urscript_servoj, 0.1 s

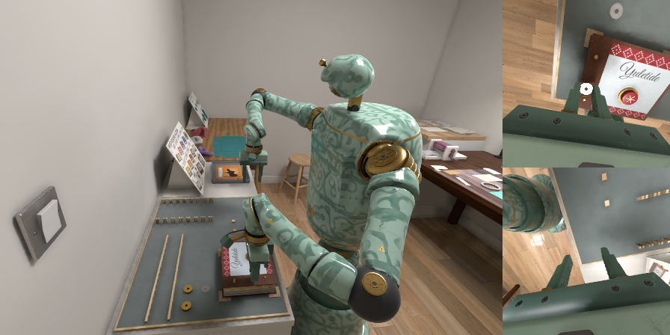R joints 112 46 -112 132 116 -89 20, 358 -173 971, 0 0 -100, 100 1 0, 54. L joints 55 53 -60 120 106 -120 101, 402 246 891, 1 1 -100, 1 -100 -1, 21. Torso joints 326. Base. Camera 504 763 1462, -13 -90 -42, -99 12 5
servoj([1.9622, 0.7972, -1.9607, 2.2988, 2.0248, -1.5476, 0.3450]) # right
rq_move(129) # right
servoj([0.9561, 0.9270, -1.0422, 2.0989, 1.8569, -2.0978, 1.7583]) # left
rq_move(206) # left
set_torso([0.326])
set_base([0.000, 0.000, 0.0000])

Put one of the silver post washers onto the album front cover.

servoj([0.9419, 0.9400, -1.0560, 2.1393, 1.8517, -2.0881, 1.7860]) # left
rq_move(255) # left
set_base([0.000, 0.000, 0.0001])
